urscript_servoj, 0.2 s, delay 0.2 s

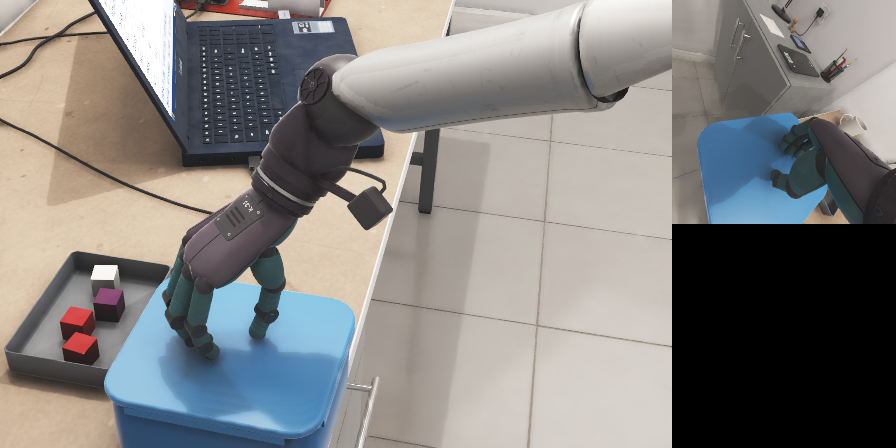R joints 36 44 12 73 32 52 -86, 624 -183 108, 0 0 -100, 77 64 0, 31, tips 15 25 124, 21 72 125, 4 72 125, -13 74 122, -28 77 110. Torso joints 559. Camera 411 452 723, 15 -79 -59, -98 -21 2
servoj([0.6315, 0.7732, 0.2154, 1.2824, 0.5665, 0.9163, -1.4968])
rq_move(171)
set_thumb([0.015, 0.025, 0.124])
set_index([0.021, 0.072, 0.125])
set_middle([0.004, 0.072, 0.125])
set_ring([-0.013, 0.074, 0.122])
set_little([-0.028, 0.077, 0.110])
set_torso([0.559])

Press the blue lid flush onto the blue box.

servoj([0.6945, 0.6432, 0.2067, 1.2612, 0.5497, 1.0777, -1.4602])
rq_move(95)
set_thumb([0.015, 0.010, 0.124])
set_index([0.021, 0.084, 0.125])
set_middle([0.004, 0.084, 0.125])
set_ring([-0.013, 0.084, 0.122])
set_little([-0.028, 0.086, 0.109])
